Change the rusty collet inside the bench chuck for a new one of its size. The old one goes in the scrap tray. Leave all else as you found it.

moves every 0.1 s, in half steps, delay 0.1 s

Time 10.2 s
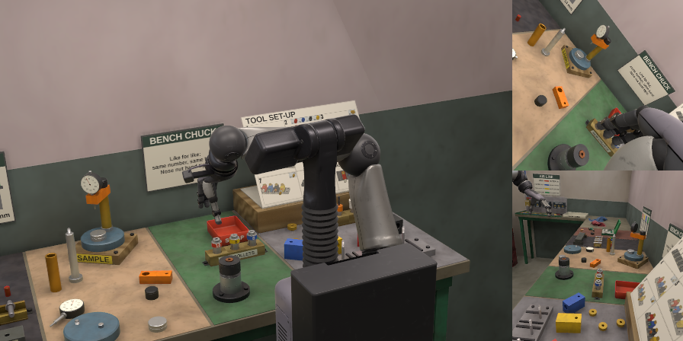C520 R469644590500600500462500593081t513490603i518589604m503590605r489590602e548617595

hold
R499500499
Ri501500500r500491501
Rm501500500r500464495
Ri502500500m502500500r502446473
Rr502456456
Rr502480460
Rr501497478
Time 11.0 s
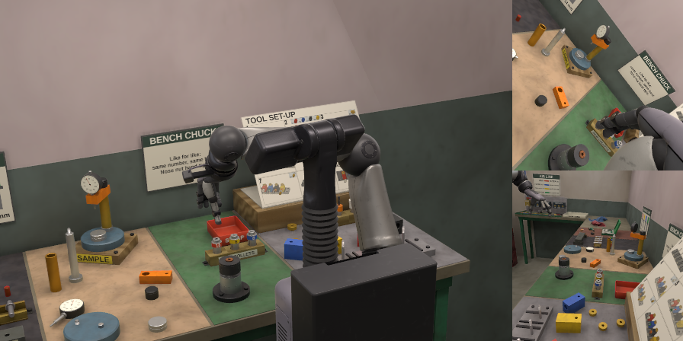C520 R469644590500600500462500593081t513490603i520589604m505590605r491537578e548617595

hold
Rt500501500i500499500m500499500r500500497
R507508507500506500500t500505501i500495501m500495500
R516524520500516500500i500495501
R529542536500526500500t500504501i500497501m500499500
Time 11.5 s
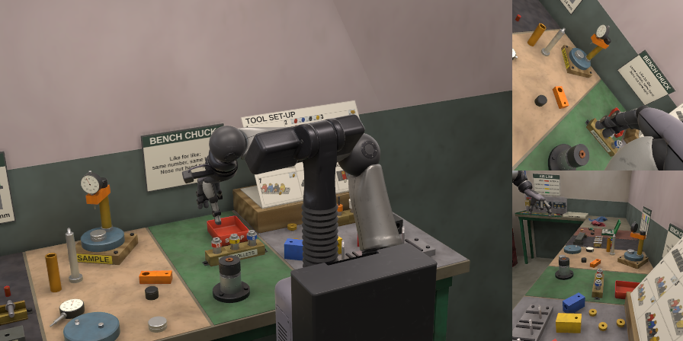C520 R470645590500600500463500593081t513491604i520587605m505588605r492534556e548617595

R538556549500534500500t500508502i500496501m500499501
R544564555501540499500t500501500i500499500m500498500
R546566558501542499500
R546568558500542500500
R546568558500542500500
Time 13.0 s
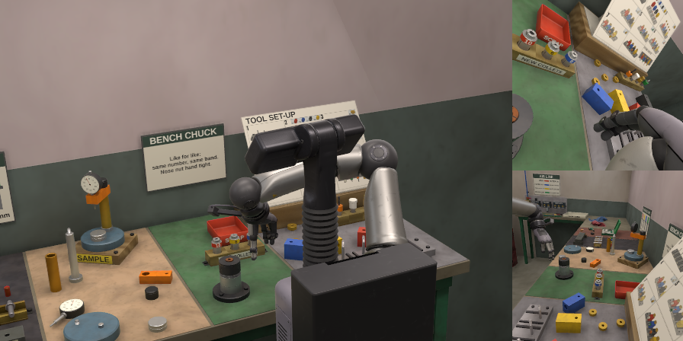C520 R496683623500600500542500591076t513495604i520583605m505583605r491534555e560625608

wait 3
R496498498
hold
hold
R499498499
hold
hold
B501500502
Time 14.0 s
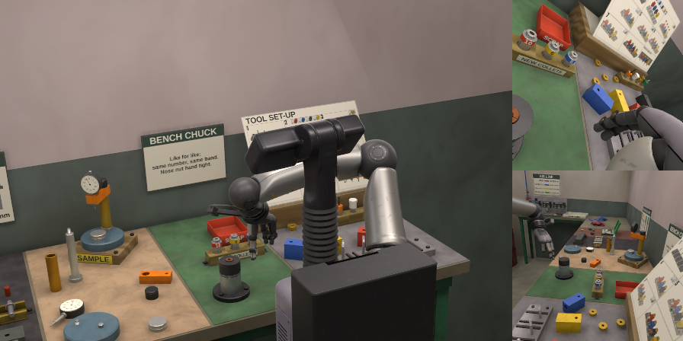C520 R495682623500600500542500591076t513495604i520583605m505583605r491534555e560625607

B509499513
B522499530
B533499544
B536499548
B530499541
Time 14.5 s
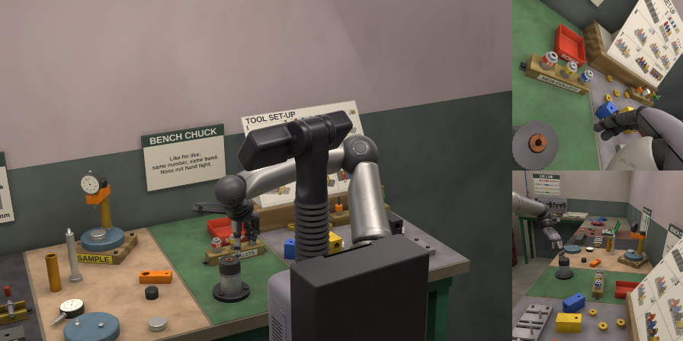C520 R483682629500600500533500594076t513495604i520583605m505583605r491534555e550625618

B518499524
hold
hold
hold
hold
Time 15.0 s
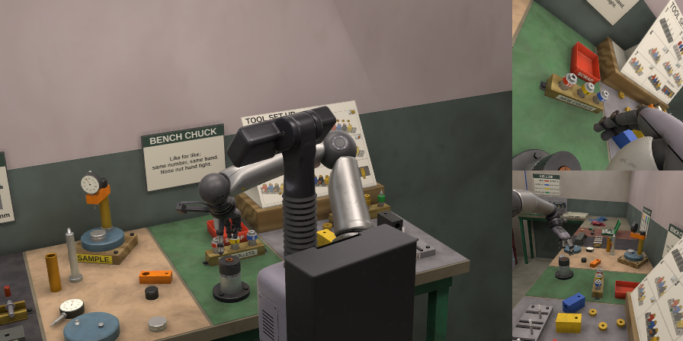C520 R475682632500600500527500596076t513495604i520583605m505583605r491534555e540625627

hold
hold
hold
R502512493500512500500t500503500i500497500m500497500
R503526492500524500500t500509501i500496501m500496500
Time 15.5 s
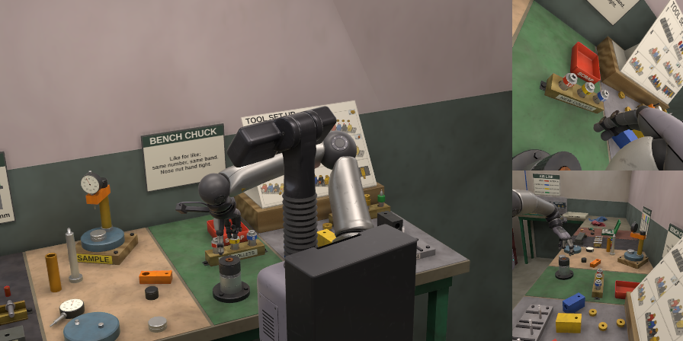C520 R475682632500600500528500596076t513495604i520583605m505583605r491534555e540625627

R505536490501532499500t500503500i500498500m500497500
R505538490503534500500t500511501i500495501m500495500r500500499
R503540492500534500500t500498500i500500499m501500500r500500501
R502542496500534500500m500501500
R500540497500532500500m500502500r500500501
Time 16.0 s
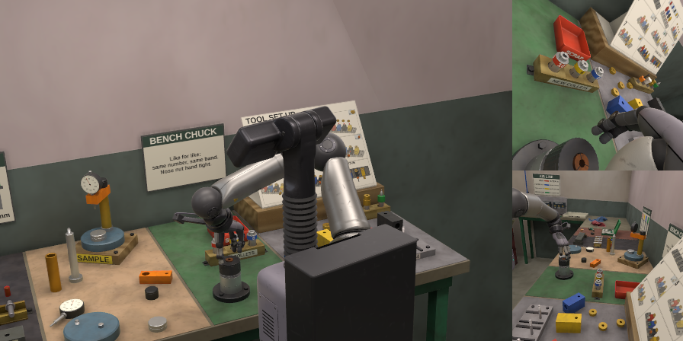C520 R476691630500600500551500586063t513503605i520578606m506579605r491534555e534626627

R499534499500536500500i500501500
R500522497500560500500e459502486
R500510500500590500500e454496474
R499500499500610500500e454500477
R499498499500618500500
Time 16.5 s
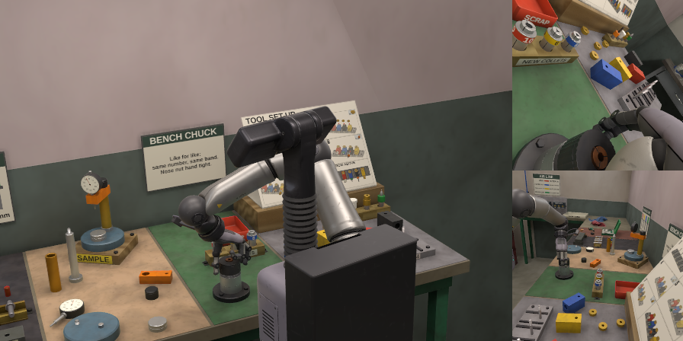C520 R476697630500600500585500553069t513499605i520580605m505580605r491534556e526627625

R499498499500618500500
R500500500500618500500e491522520
R499500499500618500500
R500498500500618500500e519516529
R501498499500618500500e541526547
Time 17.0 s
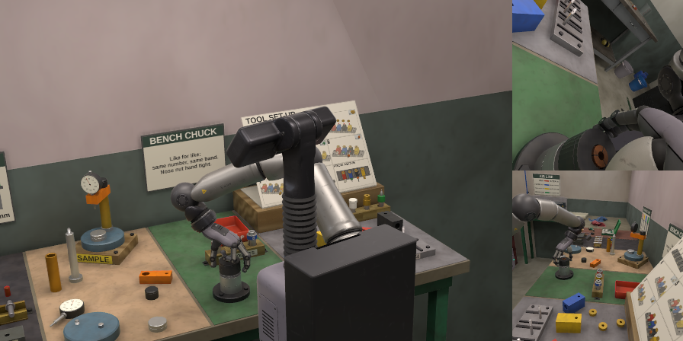C520 R475697630500600500592500462069t513499605i520580605m505580605r491534556e521630626

R501498499500618500500e566542564
R501500499500618500500e584556572
R501500499499618499500e595562567
R500498497499620499500e604564556
R500498497499620499500e609566543
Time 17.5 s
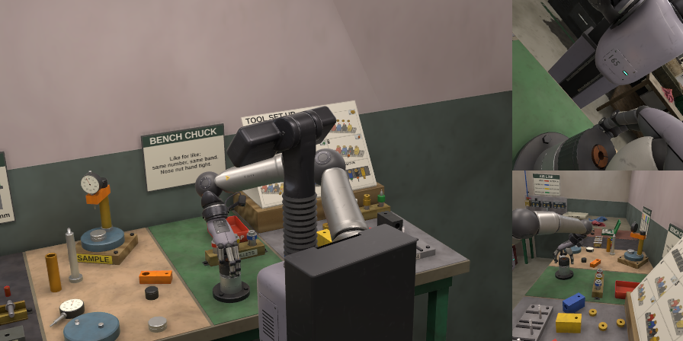C520 R476697630499600500524500403069t513499605i520580605m505580605r491534556e536640639

R500498497500620500500e608546522
R501498499500620500500
R500496497500618500500
R499498496500618500500
R497498497500618500500
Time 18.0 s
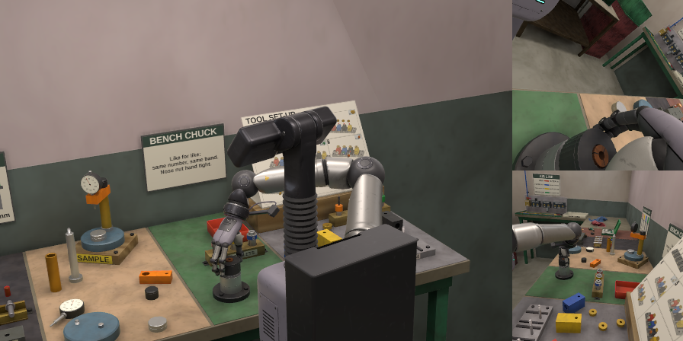C520 R476697630500600501435501424069t513499605i520580605m505580605r491534556e560647643

R497498497499616501500
R497496497499602501500
R497498497499582501500e498406416
R499498499499552501500
hold
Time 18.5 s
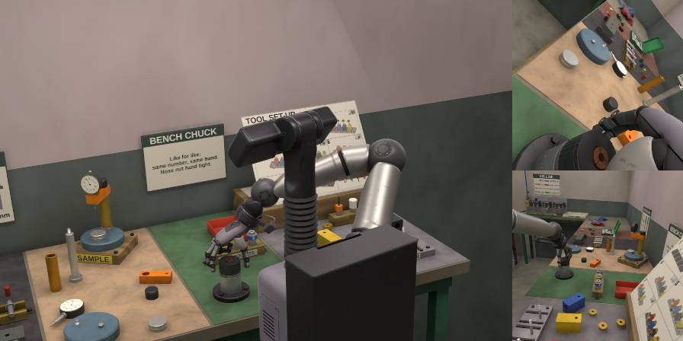C520 R476697630500600500400500493069t513499605i520580605m505580605r491534556e569632629

hold
hold
hold
Rt500503500i500496500m500496500
R496498498t500510500i500488500m500488500
R496498498501498499500t500510500i500488500m500488500
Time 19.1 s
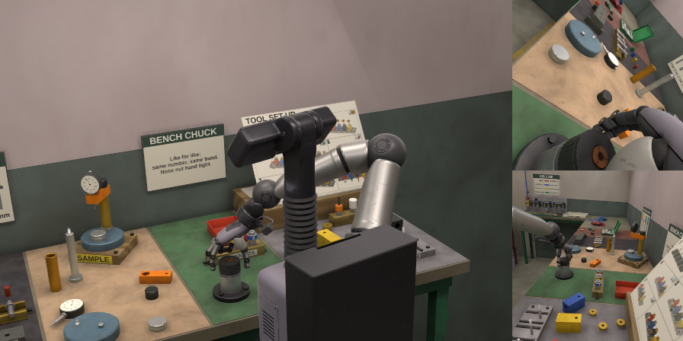C520 R476697630500600500400500499067t513500605i520579605m505579605r491534556e568627624

Rt500510500i500489500m500488500
R499500499500492500500t500509500i500495500m500495500
R499500499500482500500t500505500r500500499
R499500499500462500500t501523496i499489498m500489497r500500498
R499500499500438500500t503538489i498481496m500482494r500500497
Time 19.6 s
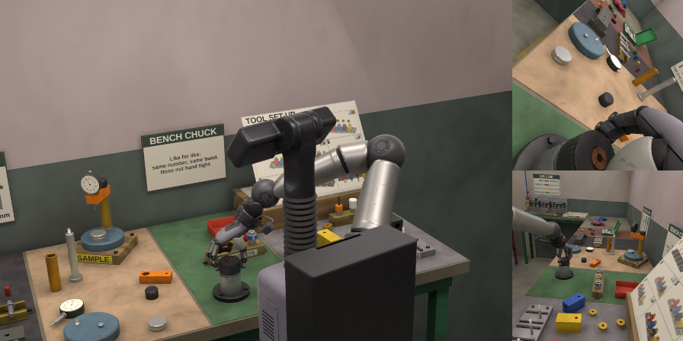C520 R475697630500600500400500494048t513508605i520568606m505568606r491534556e568629626

R499500499500410500500t503543485i498478494m499479492
R499498499500388500500t504544483i498475494m499477492r500500498
R499498499500374500500r500500498
R499498499499370501500t503543484r500500498
R499498499499368501500t501540486i499476494m501479493r500500498
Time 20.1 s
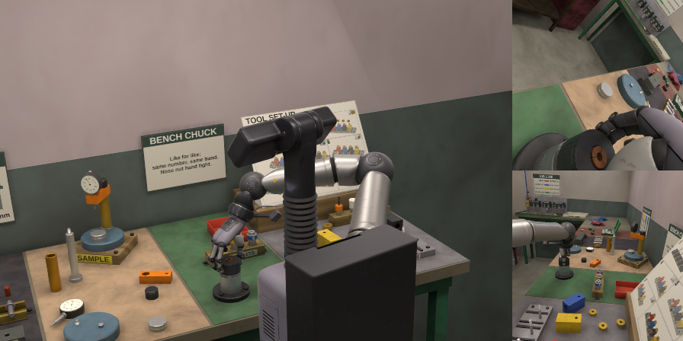C520 R476697630501600501428501431044t514511605i519567605m504566605r491534552e563644640

R499498499500368500500t500535489i499479495m501481494r500500498
R499498499500368500500t499530492i499482497m501483496r500500498
R499498499500370500500t499526494i498484497m500485496r500501498
R499498499500370500500t498523495i499486498m500487497r500501498
R499498499501370499500t498521496
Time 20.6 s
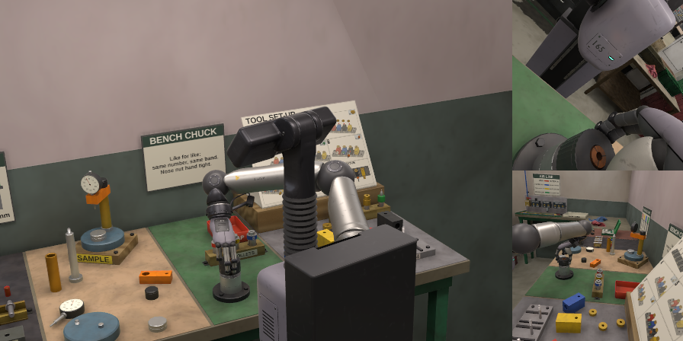C520 R475697630500600500523500403045t514510605i520567605m505567605r491534549e540649645

R499498499503370500500t498523496i499485498r500501499e429486476
R497498500503370500500t500529493i498482497m500483495r500501499e442456461
R497498500503370500500t500535490i498479496m500481494e456428445
R497498500503370500500t501538488i498477495m500479493e471410428
R497498500503370500500t502540486i497476494m499478492e488404420
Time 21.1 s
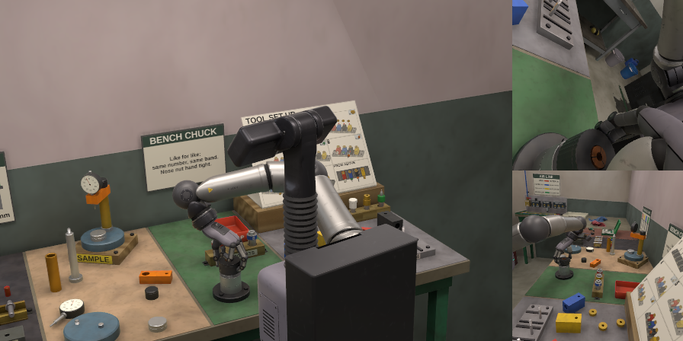C520 R476697630499600499595500470045t513510604i520567605m505567605r491536547e524644639

R497498500503370500500t502540487i497476494e507408420
R497498500503370500500t503538488i497477495m499478493e527430444
R499498499501368501500t502536489i498478495m500479493
R497498500501368501500t502533491i498479496m501481494
R497498500501368501500t501531492i498481496m500482495
